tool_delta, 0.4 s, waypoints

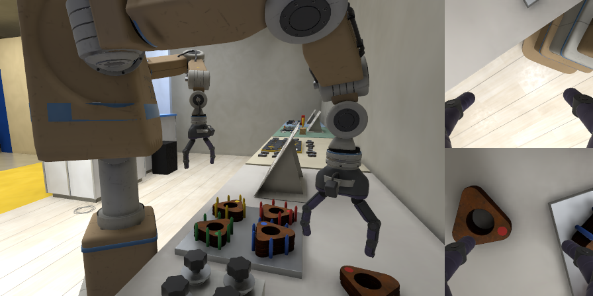R 224 261 461, -1 100 1, -78 -1 63, 100, tips 0 -59 147, 0 58 147. L -87 217 939, 0 100 0, -75 0 -67, 102, tips 0 60 146, 0 -59 147. Base. Camera 352, 0 17 99, 100 0 0

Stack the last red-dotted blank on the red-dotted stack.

R500445521501500433499t500500500i500500500 L500500500t500500500i500499500 B500500500
